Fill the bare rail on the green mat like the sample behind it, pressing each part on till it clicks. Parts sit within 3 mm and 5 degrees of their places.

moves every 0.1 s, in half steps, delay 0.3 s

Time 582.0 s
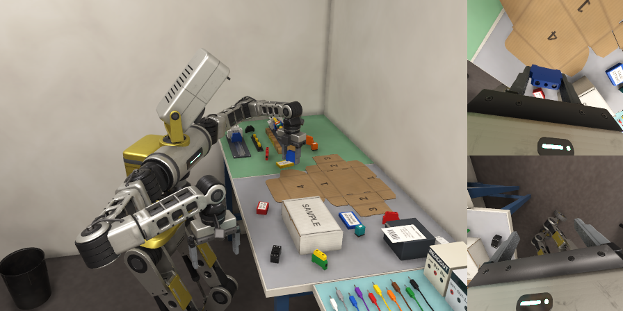C526 R483687463500600500411500454110e421648431 L550692624500600500573500432055e501653675

L467500624502474501500
L463500623500474500500e412494515
L461500622500472500500e418500509
L458500619500472500500e426496503
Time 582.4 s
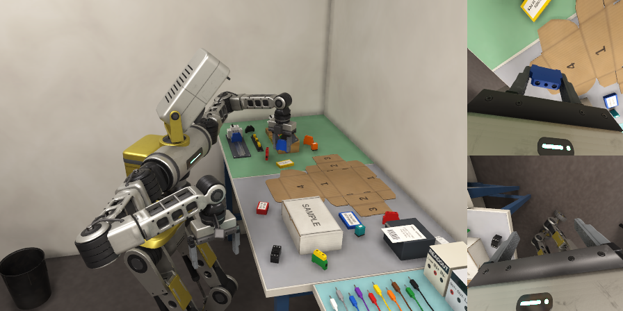C526 R483687463500600500411500454110e421648431 L543692652500600500585500447055e478649682

L454500618502472501500e435498499
L452500617502474501500
L448500618502474501500
L442500616502474501500
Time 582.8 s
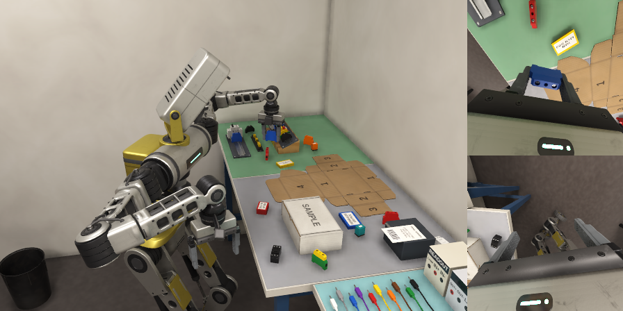C526 R483687464500600500411500454110e421647431 L534692675500600499593499464055e465649683

L439500613500474500500
L437500611500474500500
L434500608502474501500
L432500607502472501500
